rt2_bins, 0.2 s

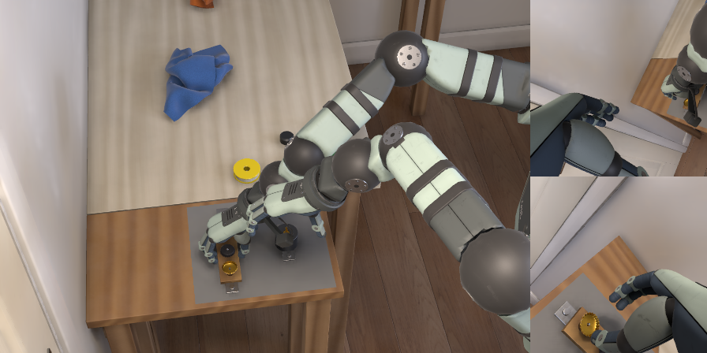R 612 35 69, 1 0 -100, 93 36 1, 37, tips 13 15 105, 20 63 106, 5 64 105, -9 34 56. L 478 129 319, 0 0 -100, -100 0 0, 81, tips 13 10 103, 18 -89 104, 3 -89 105, -11 -90 102. Base. Camera 309 871 1327, 17 -63 -76, -97 -24 -2

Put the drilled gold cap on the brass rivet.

0 128 128 128 128 128 128 139 128 128 128 128 128 128 128 128 128 128 128 128 128 128 128 128 128 128 0 128 128 128 128 128 128 128 128 128 128 128 128 128 128 128
